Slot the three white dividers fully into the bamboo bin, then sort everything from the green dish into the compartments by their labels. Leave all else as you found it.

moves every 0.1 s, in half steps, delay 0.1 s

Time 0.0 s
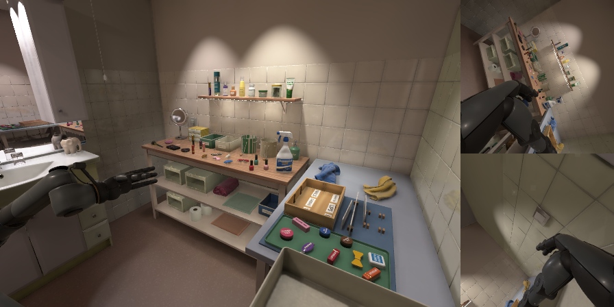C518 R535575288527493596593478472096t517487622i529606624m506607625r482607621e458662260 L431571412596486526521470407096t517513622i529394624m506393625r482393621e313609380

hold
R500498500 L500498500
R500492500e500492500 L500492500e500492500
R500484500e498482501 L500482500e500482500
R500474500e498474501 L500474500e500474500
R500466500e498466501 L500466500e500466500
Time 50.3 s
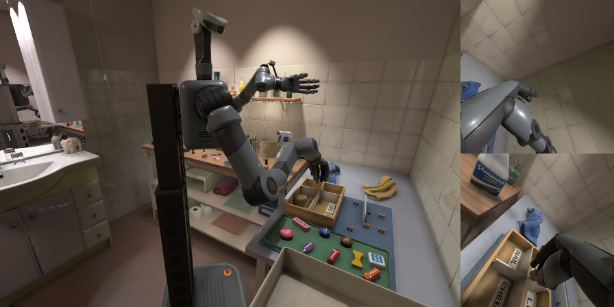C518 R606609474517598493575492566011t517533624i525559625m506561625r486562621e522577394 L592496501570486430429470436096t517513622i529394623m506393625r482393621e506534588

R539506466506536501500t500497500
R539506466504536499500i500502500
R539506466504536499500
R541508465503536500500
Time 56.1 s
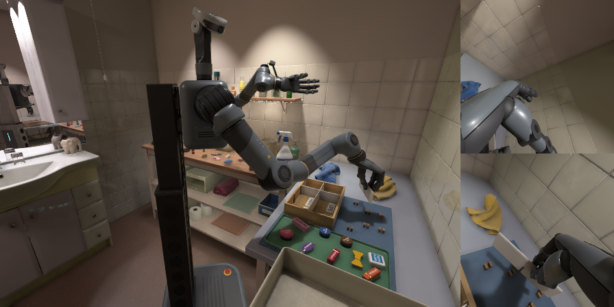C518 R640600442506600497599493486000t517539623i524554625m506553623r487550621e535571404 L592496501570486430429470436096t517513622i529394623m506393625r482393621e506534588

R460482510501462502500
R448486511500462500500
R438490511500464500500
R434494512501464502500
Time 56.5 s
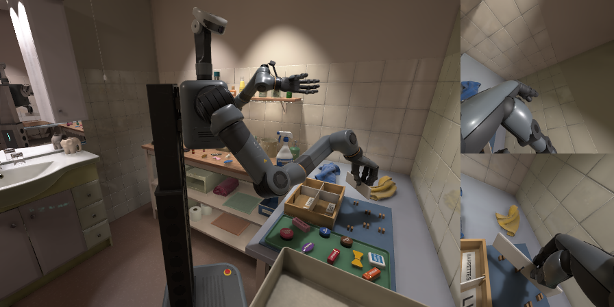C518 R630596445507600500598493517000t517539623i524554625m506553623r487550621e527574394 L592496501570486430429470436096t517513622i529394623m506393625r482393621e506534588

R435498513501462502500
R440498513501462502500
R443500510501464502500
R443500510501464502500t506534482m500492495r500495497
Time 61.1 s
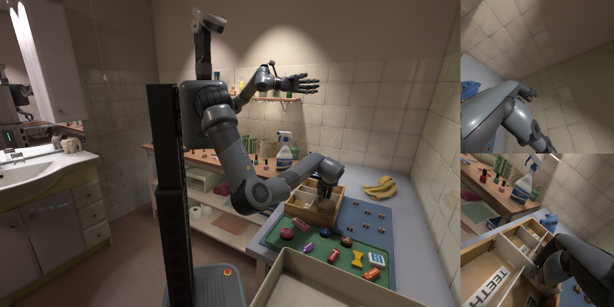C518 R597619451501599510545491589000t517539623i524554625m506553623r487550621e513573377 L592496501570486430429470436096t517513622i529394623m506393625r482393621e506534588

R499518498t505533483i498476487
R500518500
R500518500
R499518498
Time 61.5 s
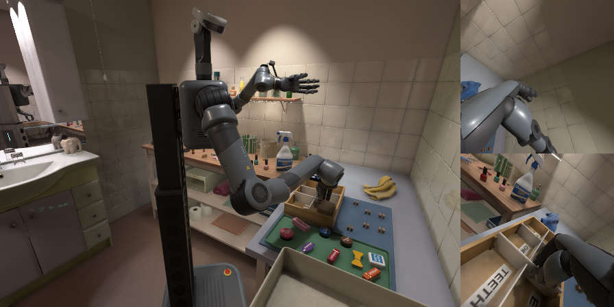C518 R597621451501599510545491589000t517539623i524554625m506553623r487550621e512574377 L592496501570486430429470436096t517513622i529394623m506393625r482393621e506534588

R499518498
R500518500
R500518500
R500518497
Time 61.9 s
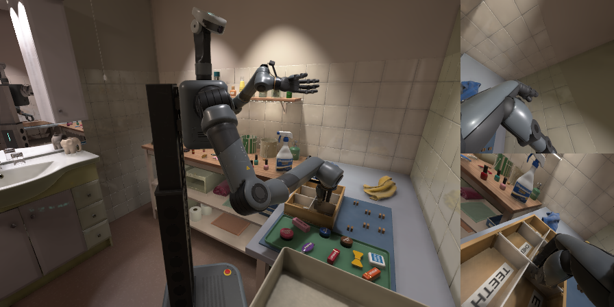C518 R597623451501599510545491589000t517539623i524554625m506552623r487550620e512574378 L592496501570486430429470436096t517513622i529394623m506393625r482393621e506534588

hold
hold
R500510497
R500502497t504526488i498481491m500494497r500498499
Rt501509497i499493498m500498499r500499500
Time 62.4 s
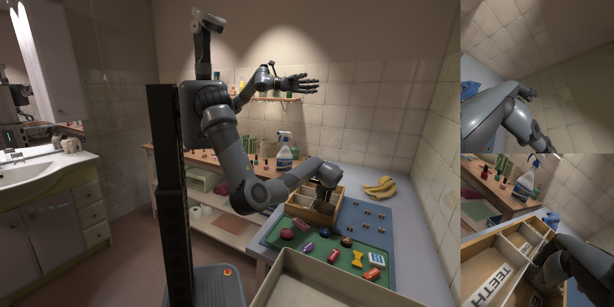C518 R597623451501600510545491589000t517539623i524554625m506553623r487550620e512574378 L592496501570486430429470436096t517513622i529394623m506393625r482393621e506534588

R502502499t500499500i500501500m500501500r500501500
Rt500499500m500501500r500501500
Rt500498500i500501500m500502500r500502500
Rt500498500i500502500m500502500r500502500
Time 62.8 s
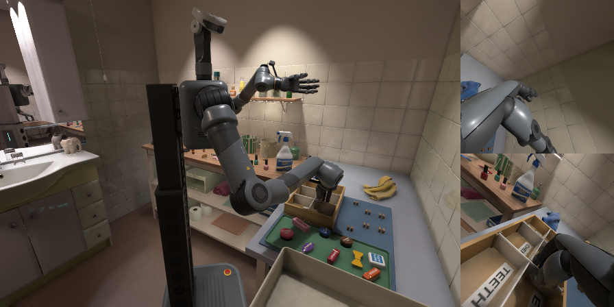C518 R597623451501600510545491589002t517537623i524556626m506555623r487552621e512574378 L592496501570486430429470436096t517513622i529394623m506393625r482393621e506534588

Rt500495500i501507500m500506500r499507500
Rt500493500i501508499m500507501r499508500
Rt500495500i501505499r499509500
Rm500503501
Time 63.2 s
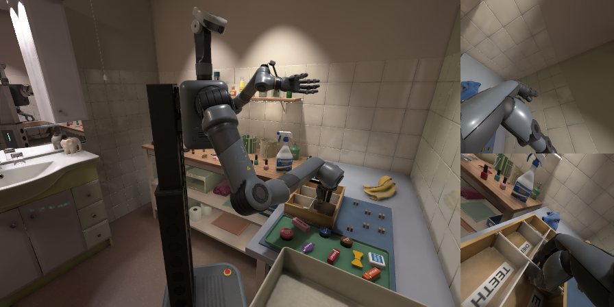C518 R597624451500600510545491589014t517532623i525563625m506561624r486559621e512574378 L592496501570486430429470436096t517513622i529394623m506393625r482393621e506534588

R500496500
R500478500
R498456497
R491446474m500501500
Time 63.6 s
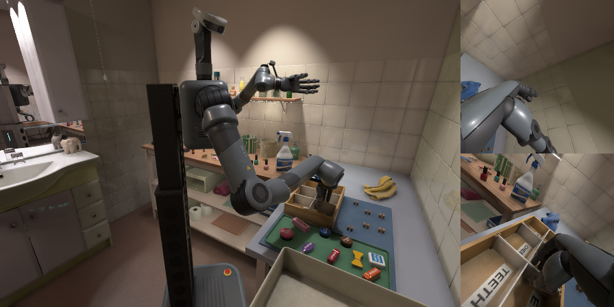C518 R597620451500600510545491589016t517530623i525563625m506562624r486563621e512574377 L592496501570486430429470436096t517513622i529394623m506393625r482393621e506534588

R482450449
R476462428
R474476422
R477484430
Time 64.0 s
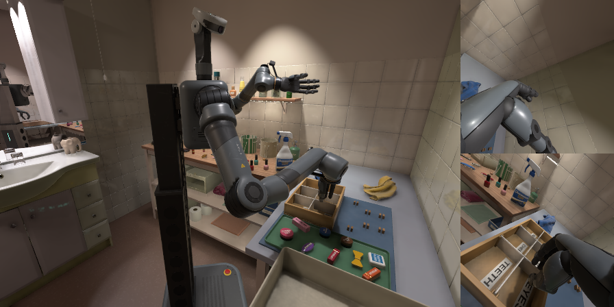C518 R593610437501599510545491589017t517530623i525564625m506563624r486563621e506568367 L592496501570486430429470436096t517513622i529394623m506393625r482393621e506534588

R484488445
R489492461
R492496476498500501500
R496498488
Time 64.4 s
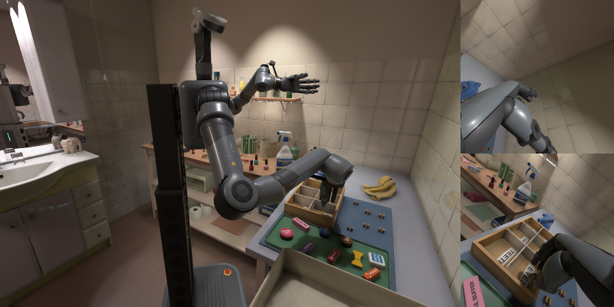C518 R590609428501599510545491589017t517530623i525564625m506563624r486563621e502565362 L592496501570486430429470436096t517513622i529394623m506393625r482393621e506534588

hold
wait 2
Rt500499501i500502501m500499500
Rt499490502i501512503m500493496r500496498
Rt499475502i502527502m500482478r501483485
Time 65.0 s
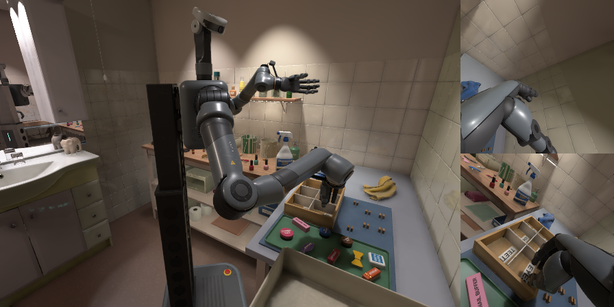C518 R590608427500600510545491589018t517529624i525565625m506563624r486563621e501565362 L592496501570486430429470436096t517513622i529394623m506393625r482393621e506534588

Rt500465499i503535499m500483462r501475464
Rt501467496i503529496m500489462r501483458
Rt501479496m500498474r500495464
Rr500500483
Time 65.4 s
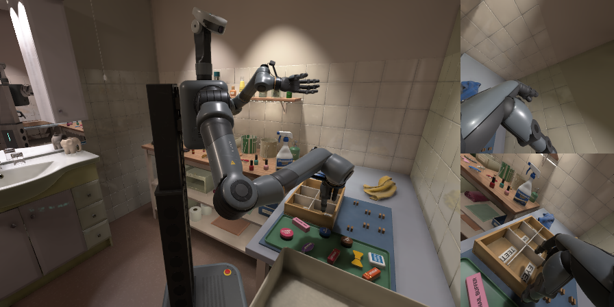C518 R590608427500600510545491589063t517493623i529601625m506543583r487539580e501565362 L592496501570486430429470436096t517513622i529394623m506393625r482393621e506534588

Rm500500495r500499494
Rm500500498r500501497
hold
hold
hold
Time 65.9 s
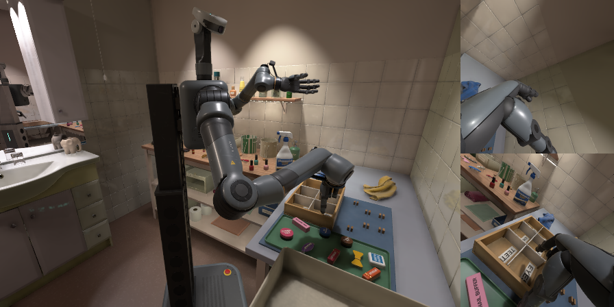C518 R590608427500600510545491589069t517487622i529602625m506544575r487540567e501565362 L592496501570486430429470436096t517513622i529394623m506393625r482393621e506534588

hold
hold
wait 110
R502502493498506497500t500510502i500496501
R504504485494514492500t500516502i499491501
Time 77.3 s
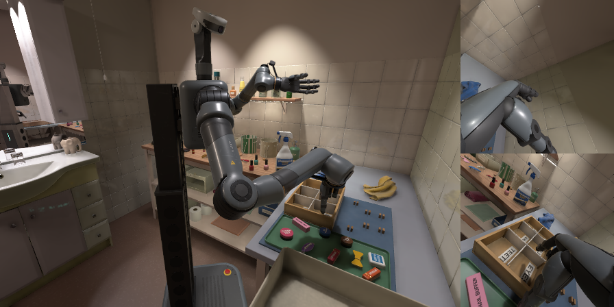C518 R590609427501600509547492588068t517489622i529602625m506544575r487540567e501565362 L592496501570486430429470436096t517513622i529394623m506393625r482393621e506534588

R505506476492522489500t500517501i499490500
R507508470486526485500t500512500i500493499
R510510467485530484500t500511500
R510510467485532484500i500494499
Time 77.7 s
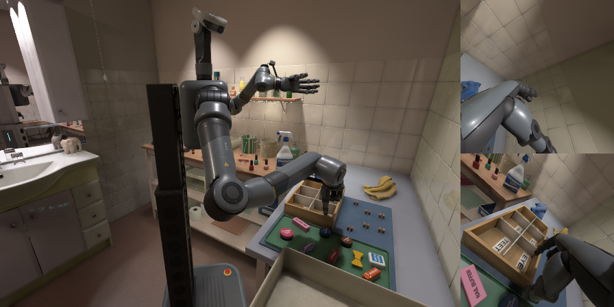C518 R592610421510599500559493580045t517506624i528590626m506544575r487540567e496565361 L592496501570486430429470436096t517513622i529394623m506393625r482393621e506534588

R510510467485532484500i499490500
R512510466484532482500t500509499i500494500m500500499r500500499
R512512466484532482500t500499500i500499500m500501500
R512512466484530482500t500499500i500498500m500500501e468538544
